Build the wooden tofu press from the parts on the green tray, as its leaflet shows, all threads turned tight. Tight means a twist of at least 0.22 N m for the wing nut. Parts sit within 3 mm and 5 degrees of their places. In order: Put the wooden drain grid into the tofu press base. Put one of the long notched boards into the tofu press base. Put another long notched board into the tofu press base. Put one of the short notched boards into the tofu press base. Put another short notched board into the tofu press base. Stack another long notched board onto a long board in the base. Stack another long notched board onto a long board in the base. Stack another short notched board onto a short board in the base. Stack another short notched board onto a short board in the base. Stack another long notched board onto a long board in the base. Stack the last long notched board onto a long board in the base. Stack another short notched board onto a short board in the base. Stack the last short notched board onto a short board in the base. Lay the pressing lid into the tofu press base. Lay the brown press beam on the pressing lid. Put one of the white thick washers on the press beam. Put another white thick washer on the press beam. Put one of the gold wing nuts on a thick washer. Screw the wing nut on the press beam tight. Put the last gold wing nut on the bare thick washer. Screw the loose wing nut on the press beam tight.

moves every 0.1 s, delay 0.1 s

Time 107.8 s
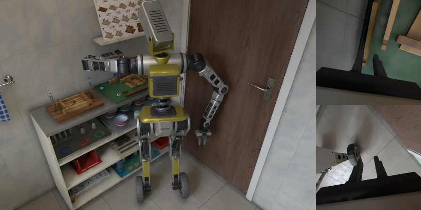C533 R587822599500600500600500509030e608699607 L415717688479595523563531429025e387657616

L508508515
L504510508500499500500
L501507503500499500500
hold
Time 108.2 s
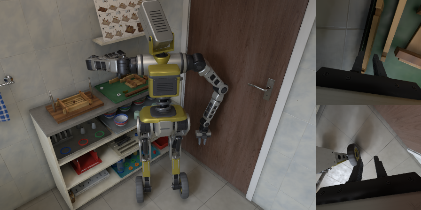C533 R587822599500600500600500509030e608699607 L419721695479595522566530431025e391660622

hold
hold
L499503500
L498507501
L498509502
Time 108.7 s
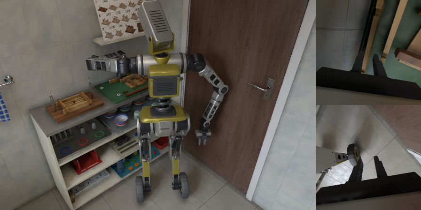C533 R587822599500600500600500509030e608699607 L419721695478595522566531432025e392660622

L499509502
L499507502
L499505501
hold
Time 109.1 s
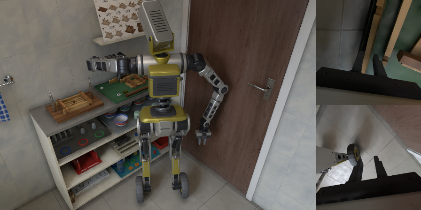C533 R587822599500600500600500509030e608699607 L418725696478595522566531431025e392662623

L499501500
hold
hold
L502501499500500500475
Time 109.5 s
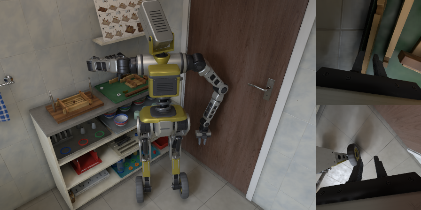C533 R587822599500600500600500509030e608699607 L418726696478595522566531431025e392662623

L503502498
L502502498
hold
hold
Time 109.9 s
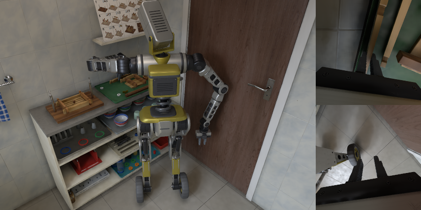C533 R587822599500600500600500509030e608699607 L418726695478595522566531432011e392662623

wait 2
L500493499
L500486499
L498482498
L496486493500501500500
L491489485
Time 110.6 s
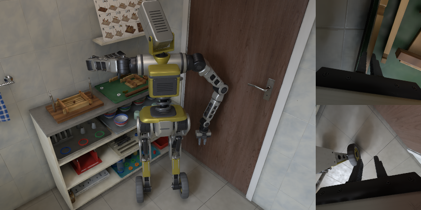C533 R587822599500600500600500509030e608699607 L418721694478595522566531431011e391660622

L485492477500501500500
L477494468500502499500
L472496462499503499500
L468495460498502499500
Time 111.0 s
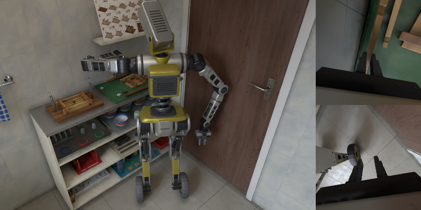C533 R587822599500600500600500509030e608699607 L412717685479595523564531430011e385657612

L465493462498502498500
L463492464497501497500
L462491464496501497500
L462491464495501497500
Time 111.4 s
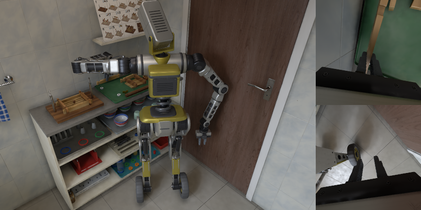C533 R587822599500600500600500509030e608699607 L397715668483596521563527427011e377651592

L462491464495500497500
L463491463495500496500
L464492462495500496500
L465492461495500496500
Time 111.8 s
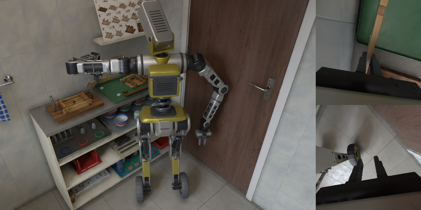C533 R587822599500600500600500509030e608699607 L381711652488598514564518425011e376644574

L466491461495499495500e505491469
L466492460494499495500e505495474
L466493460494500496500
L467495459495500497500
